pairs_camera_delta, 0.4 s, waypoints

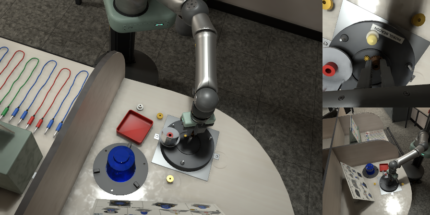R 116 91 1249, -12 51 85, 97 -12 21, 13. Base. Camera 1169, 12 -51 -85

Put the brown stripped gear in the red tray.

position x=-21 y=-23 z=-31 rotation rx=+0.1 ry=-0.3 rz=-0.5 grip=-13
